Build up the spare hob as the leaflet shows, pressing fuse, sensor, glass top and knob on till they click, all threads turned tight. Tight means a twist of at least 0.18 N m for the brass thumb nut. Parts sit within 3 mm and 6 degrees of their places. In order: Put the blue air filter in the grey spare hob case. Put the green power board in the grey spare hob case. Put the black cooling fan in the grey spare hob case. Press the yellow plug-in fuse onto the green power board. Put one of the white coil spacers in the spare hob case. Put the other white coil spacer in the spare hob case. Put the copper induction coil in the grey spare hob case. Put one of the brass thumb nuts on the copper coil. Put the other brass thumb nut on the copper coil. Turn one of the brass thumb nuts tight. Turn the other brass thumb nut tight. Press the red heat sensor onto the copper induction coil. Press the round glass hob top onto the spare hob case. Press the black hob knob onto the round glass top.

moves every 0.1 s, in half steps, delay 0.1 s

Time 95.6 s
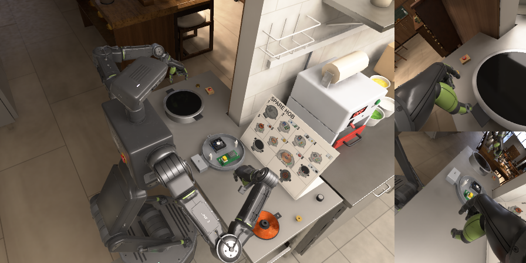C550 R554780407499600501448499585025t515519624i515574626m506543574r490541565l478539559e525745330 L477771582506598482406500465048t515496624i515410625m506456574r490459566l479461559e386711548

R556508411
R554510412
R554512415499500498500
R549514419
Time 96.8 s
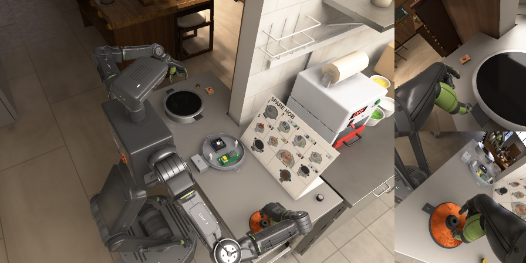C550 R576788373500600500448499585025t515519624i515574626m506543574r490541565l478539559e524738326 L477771582506598482406499465048t515496624i515410625m506456574r490459566l479461559e386711548

hold
Rt500496501i501505501m500500505
Rt499486501i501516501m499507525
Rt500476500i504522500m498532545
Rt500474498i504523498m499557543
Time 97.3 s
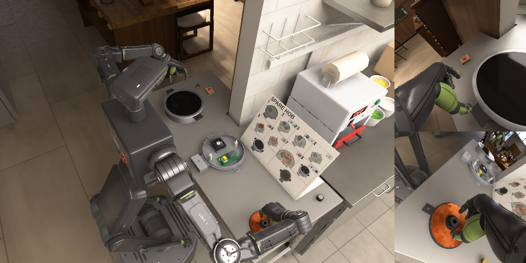C550 R576788373500600500448500585040t515510626i516586627m505545591r490541565l478539559e524738326 L477770582506598482406499465048t515496624i515410625m506456574r490459566l479461559e386711548

Ri503516497m501555523
Ri505508498m502530504
Rm502512499
Ri503501500
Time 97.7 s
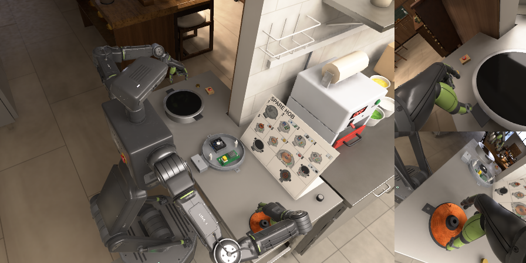C550 R576788373500600500448500585096t515489623i522605624m506603625r490541565l478539559e524738326 L477771582506598482406499465048t515496624i515410625m506456574r490459566l479461559e386711548

Rt500499500
Rm500501500
hold
Rt500505501i500494501m500495500
R500502503t500514501i500485501m500488500
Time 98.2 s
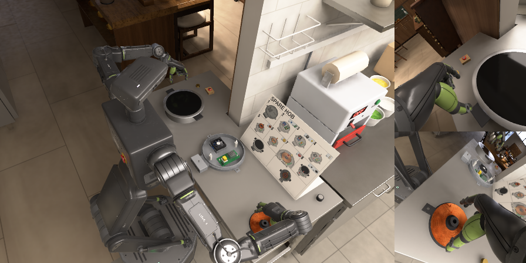C550 R576788373500600500448500585096t515488623i524604625m507605625r490541565l478539559e524738326 L477771582506598482406499465048t515496624i515410625m506456574r490459566l479461559e386711548

R501508504499500498500t500514501i500486500m500488500
R501512504t500511501i500488500m500488500
R500514500i500488500m500488500
R499514498i500487500m500488500
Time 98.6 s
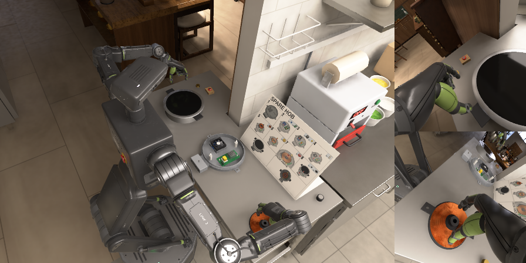C550 R576791374500600500448500585068t515504626i524586625m507589625r490541565l478539559e524740327 L477771582506598482406499465048t515496624i515410625m506456574r490459566l479461559e386711548

R499512498t500502498i500488500m500488500
R499510498t500507499i500495500m500490500
R499508498t500510499i500497500m500495500
R497506500t500511500m500497500
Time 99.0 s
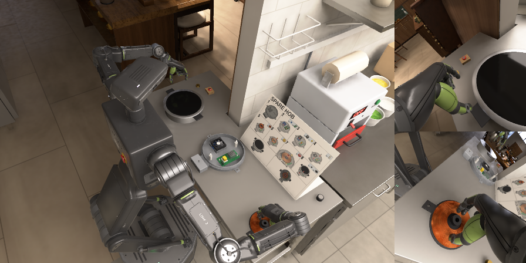C550 R576793373500600500448500585051t515510624i523575625m506576625r490541565l478539559e524741327 L477771582506598482406499465048t515496624i515410625m506456574r490459566l479461559e386711548

R497504500t500501500i500498500
Rt500504500i500496500m500496500r500500499l501500499
R499500498t500501500i501500500m500499500r500500501l501500500
Rt500506500i500499500m500498500r500499500
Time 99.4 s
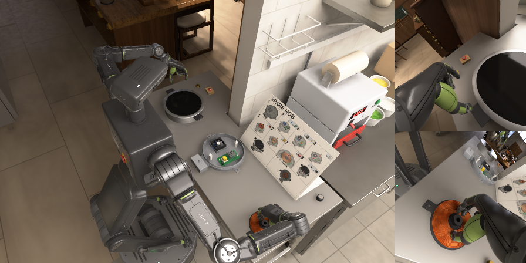C550 R576794373500600500448500585042t515516624i524572625m506573625r490541565l479539559e524741327 L477771582506598482406499465048t515496624i515410625m506456574r490459566l479461559e386711548

Rt500503500i500502500m500501500r500500501
Rt500503500m500501500
hold
R498498501
hold
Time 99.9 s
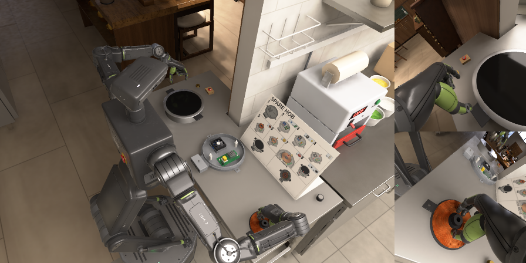C550 R576794373500600500448500585040t515519624i524574625m506574625r490540566l479539559e524741327 L477771582506598482406499465048t515496624i515410625m506456574r490459566l479461559e386711548

hold
hold
Rt500505500i500495500m500495500
hold
Rt500505500i500495500m500495500
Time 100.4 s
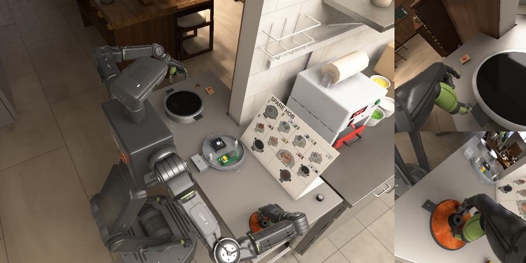C550 R576794374500600500448500585033t515523624i524570625m506570625r490540566l479539559e524741327 L477771582506598482406499465048t515496624i515410625m506456574r490459566l479461559e386711548

Rt500504500i500495500m500495500
Rt500504500i500495500m500495500
Rt500504500i500495500m500495500
Rt500505500i500499500m500495500
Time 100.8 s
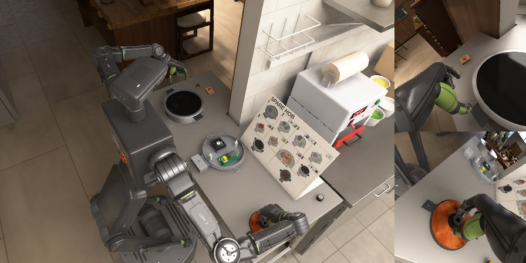C550 R576794374500600500448500585023t515527625i524566626m506565625r490540566l479539559e524741327 L477771582506598482406499465048t515496624i515410625m506456574r490459566l479461559e386711548

Rt500502500m500495500
Rt500505499i499496499m500498499
Rt501511497i499493498m499496497r500500497l500500498
Rt501512496i499493498m499495497
Rt501513496i499492498m500494497r500500497l501500497
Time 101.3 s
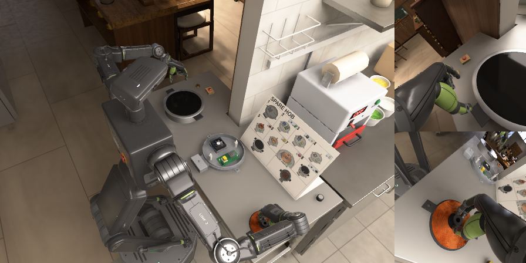C550 R576794374500600500448500585020t515529624i524565625m506563625r490540564l479539558e524741327 L477771582506598482406499465048t515496624i515410625m506456574r490459566l479461559e386711548

Rt501512497m500494498r500500497
Rl501501498
Rr500500497l500500498
R499496498
R499492498t502512497r500501497l500500498
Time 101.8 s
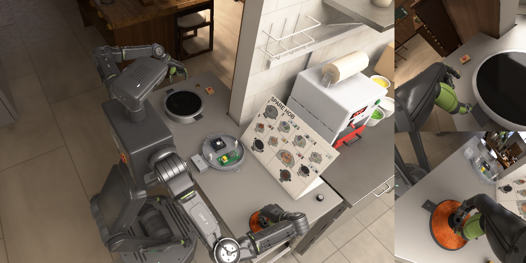C550 R576794374500600500448500585020t515529624i524564625m506563625r490540560l479539555e524741327 L477771582506598482406499465048t515496624i515410625m506456574r490459566l479461559e386711548

R495484504
R491474514t502514496i499492498m500494498r500501497l500501498
R484466532t501516496i499491498m500494498r500501498l500501498
R476464555t501518494i499490497m500493497
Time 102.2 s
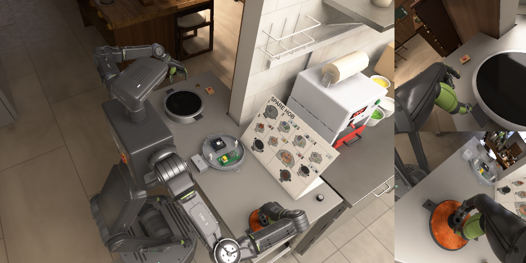C550 R574790377500600500448501585020t516529624i524564626m506562625r490541557l478540552e524740327 L477770582506598482406499465048t515496624i515410625m506456574r490459566l479461559e386711548

R468466574t501517495r500501499l500501499
R461470589503500500500i498490497r499501499
R459472596
R459476596
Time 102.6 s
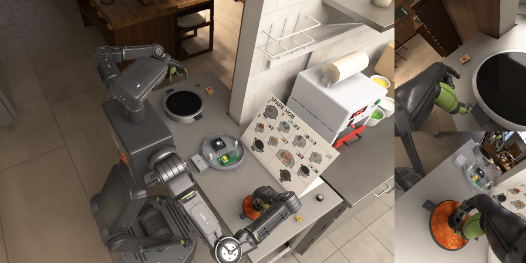C550 R567784395500600500448500585019t515529624i524564626m506562625r490542556l478541551e526743330 L477771582506598482406499465048t515496624i515410625m506456574r490459566l479461559e386711548

R459478596
R459478596
R458478594
R458480594
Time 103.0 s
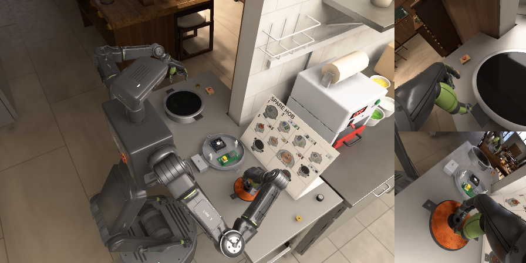C550 R559780416501600500448500585019t515529624i524564626m506562625r489542556l478541551e531750340 L477771582506598482406499465048t515496624i515410625m506456574r490459566l479461559e386710548

R457482597
R457484597
R458484594503500500500
R458486594
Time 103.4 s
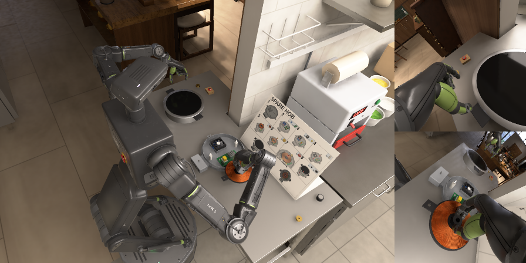C550 R550778437500600500448500585019t515529624i524564626m506562625r489542556l478541551e536755355 L477771582506598482406499465048t515496624i515410625m506456574r490459566l479461559e386710548

R458486594
R461488592
R463492585
R466496575
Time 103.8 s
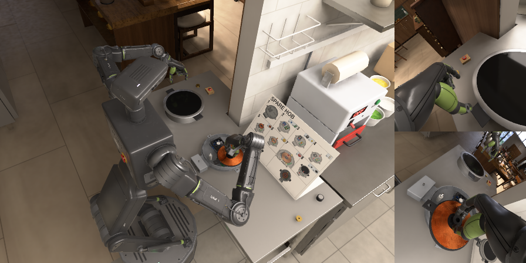C550 R542776457500600500448500585019t515529624i524564626m506562625r489542556l478541551e539759373 L477771582506598482406499465048t515496624i515410625m506456574r490459566l479461559e386710548

R472500563
R477506550
R485508534
R492504513
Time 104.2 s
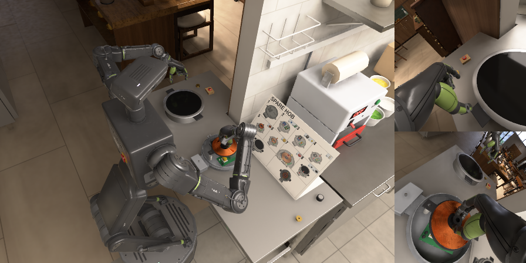C550 R537778469501600501448500586019t515529624i524564626m506562625r489542556l478541551e539760383 L477771582506598482406499465048t515496624i515410625m506456574r490459566l479461559e386710548

hold
hold
hold
R499496498
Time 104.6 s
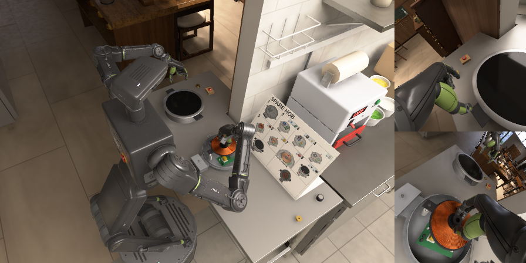C550 R537778469501600501448499586019t515529624i524564626m506562625r489542556l478541551e539760383 L477771582506598482406499465048t515496624i515410625m506456574r490459566l479461559e386710548

hold
R500496500500498503500
R502498499498494507500
R503498500498494507500
R503500500498496507500
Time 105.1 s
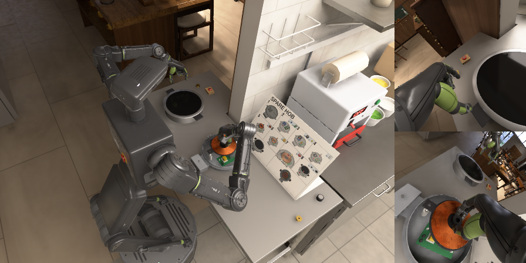C550 R537778470498600500446499584019t515529624i524564626m506562625r489542556l478541551e539760385 L477771582506598482406499465048t515496624i515410625m506456574r490459566l479461559e386710548

R502504499498498504500
R500506497
R500506497
R500504497
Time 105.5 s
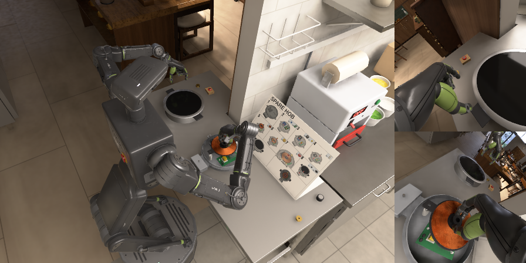C550 R538780470495600499445499583019t515529624i524564626m506562625r489542556l478541551e539760386 L477771582506598482406499465048t515496624i515410625m506456574r490459566l479461559e386710548

R499506498
R498508497
R498508497
R500508497
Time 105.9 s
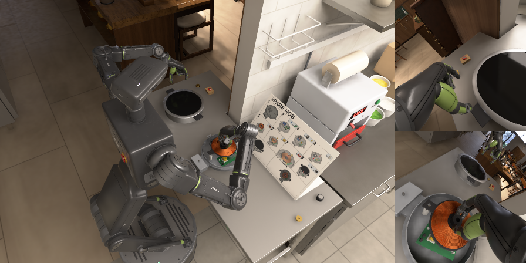C550 R538782470495600499445499583019t515529624i524564626m506562625r489542556l478541551e538761385 L477771582506598482406499465048t515496624i515410625m506456574r490459566l479461559e386710548

R500508497
R500508497
R500506497
R499504498
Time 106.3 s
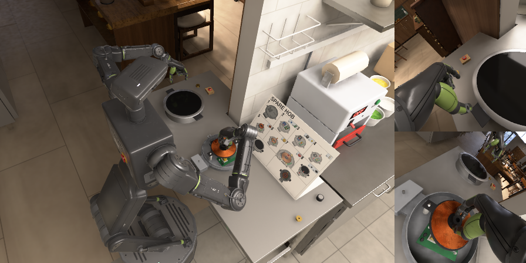C550 R538784470495600498445499583019t515529624i524564626m506562625r489542556l478541551e538761385 L477771582506598482406499465048t515496624i515410625m506456574r490459566l479461559e386710548

R499504498
R499504498
R499502496
R500496497
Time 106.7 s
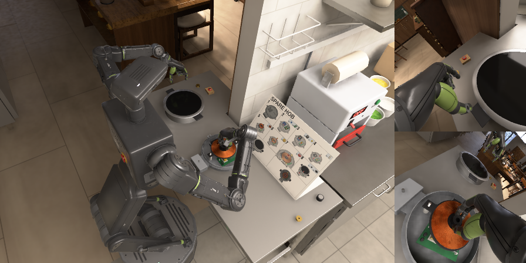C550 R538785470495600499445499583019t515529624i524564626m506562625r489542556l478541551e537762385 L477771582506598482406499465048t515496624i515410625m506456574r490459566l479461559e386710548

hold
hold
hold
R498496497
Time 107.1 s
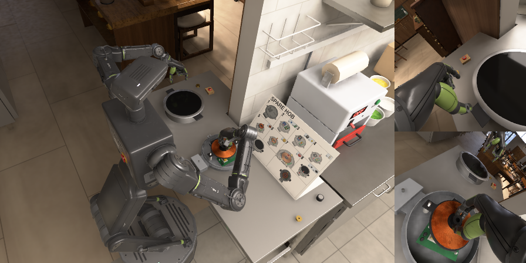C550 R538785470495600498445499583019t515529624i524564626m506562625r489542556l478541551e537762385 L477771582506598482406499465048t515496624i515410625m506456574r490460566l479461559e386710548

Rt501517495m500494498r500501500
R498498497t500509498i499495499m500497499 L511496504t500489500i500512500
Rt501500500i500499500m500499500r500499500 L532494519504502502500
R500498497t500498500i500502500m500502500r500499500 L553504531510504503500t500489500i500512500
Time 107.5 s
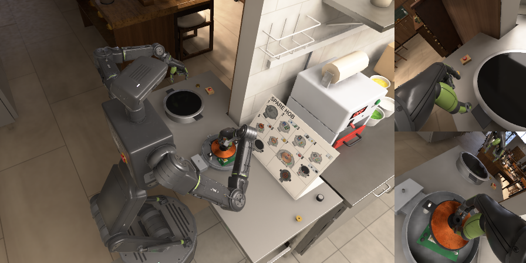C550 R537785470495600499445499583021t515528624i524565626m507563625r490543556l478541551e537762385 L480770584505598483406499466035t515488625i515420625m506456574r490460566l479461559e389718549

Rt500496500i500504500m500504500 L569522539512504503500t500492500i500505500
R502488496t500492500i500509500m500510500r500499502l500499501 L576536541514506505500t500498500i500504500
R504470489m500509500r500497503l500499504 L574542539516506505500t500498500
R514460472500504500500t500496500i500504500r500499506l500499503 L566544535515506504500t500500499i500502500
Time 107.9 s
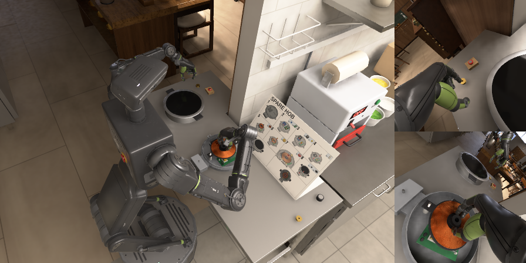C550 R538783470495600499445498584036t515521625i524573626m507571625r490541558l478541553e538761384 L495778594502600492405499469026t515482625i515426625m506456574r490459566l479461559e408736550

R531462447500508500500l501499505 L554544529512506503500t500494499i500506499m500500499r500500499l500500499
R547470425500512500500r500499503l501500503 L540540523511504502500t500498500i500502500m500500501l500501500
R554476412500516500500r500500502l500500503 L528538517508502501500t500494499i500506499m500500499r500500498l500500499
R557478410500520497500i500500499r500500502l500500502 L516530508506500501500t500501500i500498500m500500501r500500501l500500501
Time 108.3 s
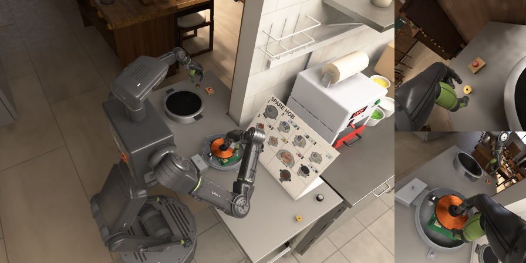C550 R547776456495600499453499588039t515520625i524574626m507573625r490540563l478540557e540757372 L505787600500600498404499472021t515478624i515429625m506457574r490460565l478461559e422741550

R559480409500522497500r500500502 L507514502r500500501
R559482409500522500500r500500502 Lt500503501
R559484409500524500500
R561486407499526498500l501499501 Ll501500500
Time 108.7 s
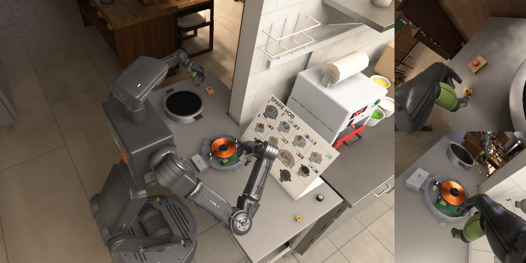C550 R560772436496600500468498595038t515520625i524574625m507573625r490540565l478540559e538752355 L506789600500600499404499472023t515480624i515427625m506457574r490460566l478461560e423742549

R561486407499526498500
R559488409499526498500
R559488409499528498500
R559490409499528498500
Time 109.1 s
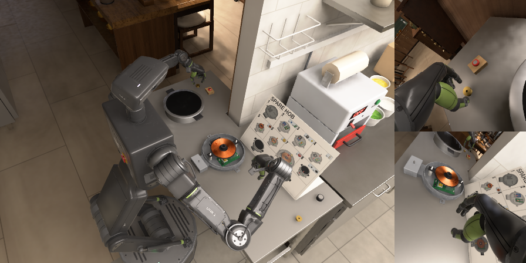C550 R573770417498600500488499599038t515520625i524574625m507573625r490540566l479539560e534746340 L506789600500600499404500472023t515480624i515427625m506457574r490460566l479461560e423742549

R561490407499526498500
R558492407499524498500
R559492409499524498500
R557494410499522498500
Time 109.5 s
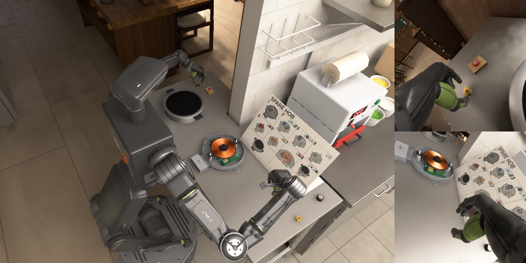C550 R586768397499600500507500600038t515520625i524574625m507573625r490540566l479539560e530739331 L506789600500600499404500472023t515480624i515427625m506457574r490460566l479461560e423742549

R557496413499520498500
R553498418499518498500
R547500425499514498500
R538504437499510498500
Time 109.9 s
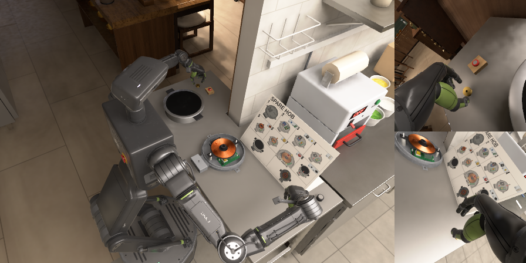C550 R598768379499600501520500598038t515520625i524574625m507573625r490540566l479539560e529736329 L506789600500600499404499472023t515480624i515427625m506457574r490460566l479461560e423742549

R529512451499508498500
R519510468499506498500
R508504487
hold
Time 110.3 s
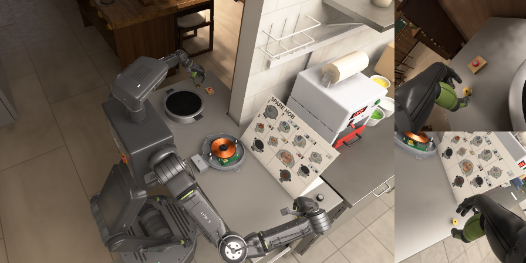C550 R603770372500600500524500597038t515520625i524574625m507573625r490540566l479539560e530735329 L506789600500600499404499472023t515480624i515427625m506457574r490460566l479461560e423742549

hold
R497498500
L497504500
L494512499502502499500
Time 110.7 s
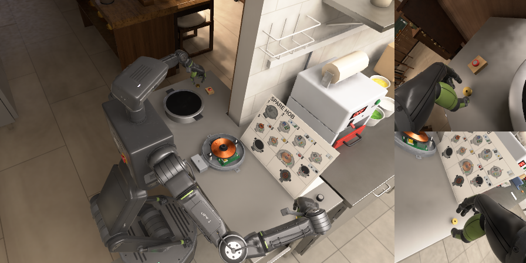C550 R603770372500600500524500597038t515520625i524574625m507573625r490540566l479539560e530735329 L506789600500600499404499472023t515480624i515427625m506457574r490460566l479461560e423742549

L494518499
L497518500
L499518498
L497514500
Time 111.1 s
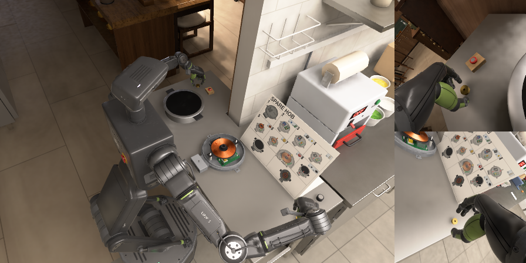C550 R603770372500600500524500597038t515520625i524574625m507573625r490540566l479539560e530735329 L505794600500600500404500473023t515480624i515427625m506457574r490460566l479461560e423744548

L496508501
hold
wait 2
Lt500494500i500504501
hold
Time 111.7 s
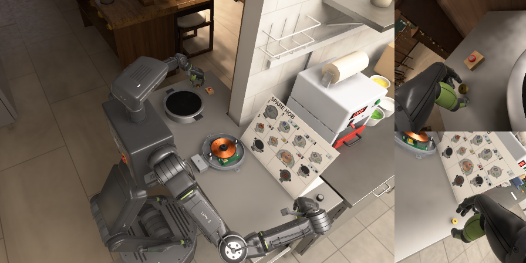C550 R603770372500600500524500597038t515520625i524574625m507573625r490540566l479539560e530735329 L505795600500600500404500473023t515480624i515427625m506457574r490460566l479461560e423744548

Lt500495500i500504500
Lt500495500i500507500
Lt500496500
Lt500496500i500506500
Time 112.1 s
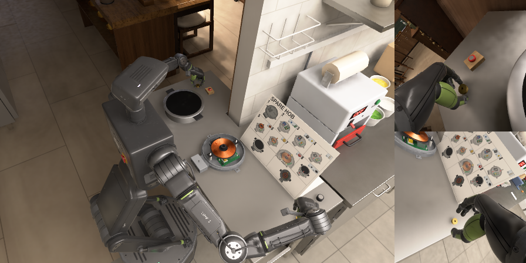C550 R603770372500600500524500597038t515520625i524574625m507573625r490540566l479539560e530735329 L505795600500600500404500473013t515473625i515434626m506457574r490460566l479461560e423744548

Lt500500499i500503500
Lt500496499i501507498m500500499r500500499l500500499
Lt500491498i501510497m500500497r500500497l500500497
hold
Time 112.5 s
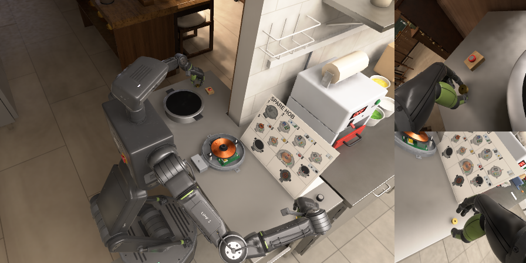C550 R603770372500600500524500597038t515520625i524574625m507573625r490540566l479539560e530735329 L505795600500600500404500473011t515473624i515437626m506457574r490460566l479461559e423744548

Lt501489498m500500497r500500497l501500497
Lm500500497r500500497l501499498
Lt501491498m500500497l501499498
Lm500500497r500500497l500500498
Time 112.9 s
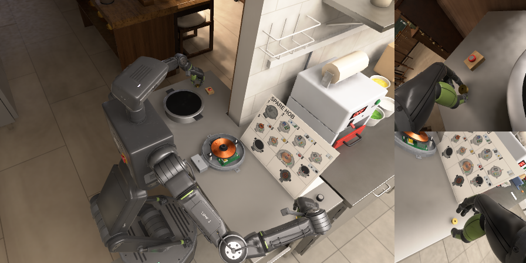C550 R603770372500600500524500597038t515520625i524574625m507573625r490540566l479539560e530735329 L505795600500600500404500473010t515471625i515437626m506456570r490460562l479460555e423744548

hold
L499488496m500500497r500499497l500500498
L500468493
L502450476m500500497r500499498l500499498
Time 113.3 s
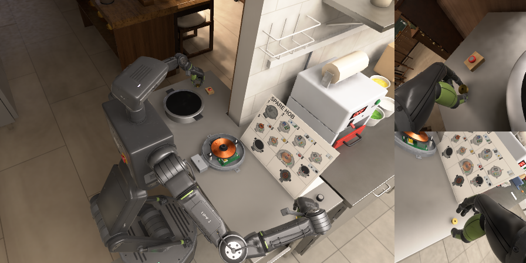C550 R603770372500600500524500597038t515520625i524574625m507573625r490540566l479539560e530735329 L505792600500600500404500473010t515471625i515437626m507456566r490459558l479460553e423743549

L509440451500502500500
L512442426500504500500m500499498r500499498l500499499
L515446409500504500500e472484506
L517454400498506501500
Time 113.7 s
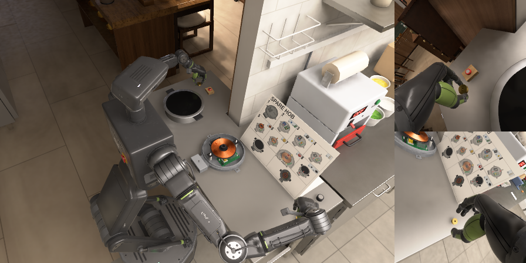C550 R603770372500600500524500597038t515520625i524574625m507573625r490540566l479539560e530735329 L508780585500600501403500475010t516471625i515437626m507455564r490458556l478459551e416740550

L521458397497506500500
L521462397499506498500
L521466397500506500500
L523470393498508501500
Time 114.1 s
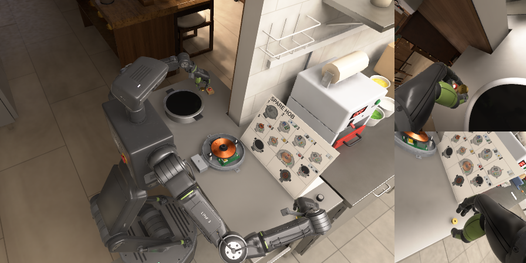C550 R603770372500600500524500597038t515520625i524574625m507573625r490540566l479539560e530736329 L513773563500600501402500479011t516471625i515437626m507455564r490458556l478459551e415740550

L525472394497508500500
L525474394499506498500
L525478394500508500500t500491497m500500499r499499499
L527480395500508500500
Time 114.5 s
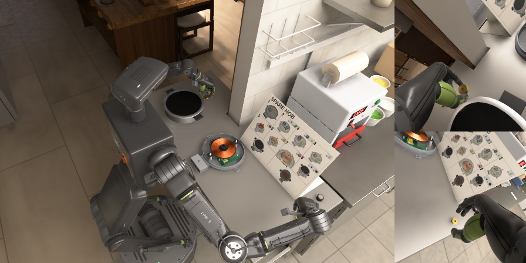C550 R603770372500600500524500597038t515520625i524574625m507573625r490540566l479539560e530736329 L519768540500600501401501484011t515471624i515437626m507455563r490458556l478459551e423743549

L529482396498508501500
L531484394498508501500
L531488394500508500500
L534492395499506498500
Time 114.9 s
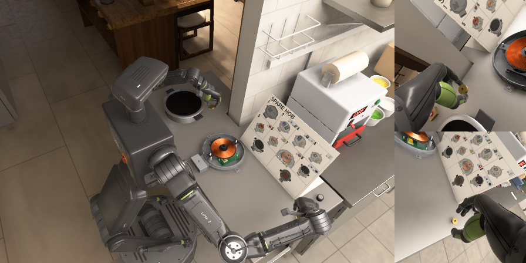C550 R603770372500600500524500597038t515520625i524574625m507573625r490540566l479539560e530736329 L526765517500600501401500490010t515471624i515437626m507455563r489457556l478459551e438748545

L537494395499506498500
L539500398500508500500
L544506402500506500500
L551514407500506500500
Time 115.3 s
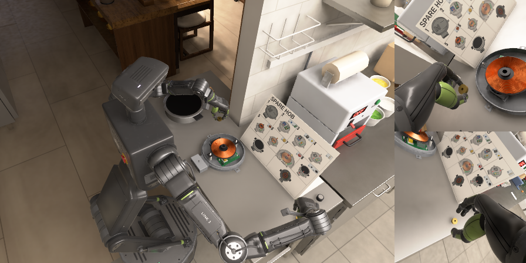C550 R603770372500600500524500597038t515520625i524574625m507573625r490540566l479539560e530735329 L535765495500600500400500494010t515471624i515437626m507455563r489457556l478459551e456751535

L555524417
L557536435499504498500
L556544461499504498500
L550546483
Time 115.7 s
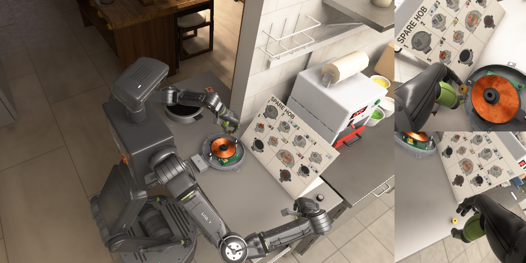C550 R603770372500600500524500597038t515520625i524574625m507573625r490540566l479539560e530735329 L548773481499600500400499497010t515471624i515437626m507455563r489457556l478459551e467754524

L541542502500502497500e512502486
L526532508
hold
L500502503
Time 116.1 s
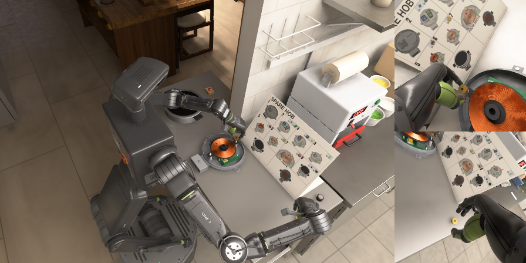C550 R603770372500600500524500597038t515520625i524574625m507573625r490540566l479539560e530735329 L554780481500600500400500498010t515471624i515437626m507455563r489457556l478459551e469754522

hold
L497498502
L498498504499500498500
L499498506498500497500
L499500506
